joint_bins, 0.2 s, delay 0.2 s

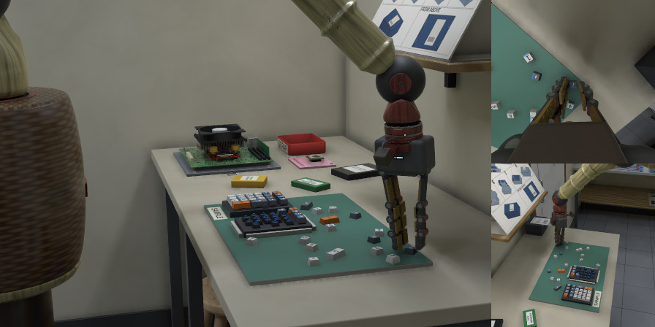R joints 24 61 20 54 3 40 -67, 739 -302 39, 8 0 -100, 66 -75 5, 24. Torso joints 373. Base. Camera 131 -1502 483, 25 94 -23, 96 -26 -3

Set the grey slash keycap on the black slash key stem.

128 128 128 128 128 128 128 46 128 128 128 128
